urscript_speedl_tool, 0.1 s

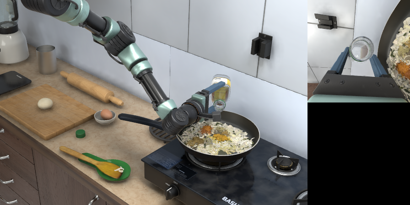R 210 726 1335, 62 6 78, -1 100 -7, 59. Camera 994, 0 49 87, 100 0 0

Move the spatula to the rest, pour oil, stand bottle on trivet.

speedl(in_tool([0.000, 0.000, 0.000, 0.00, 0.00, 0.00]), a=5)
rq_move(99)
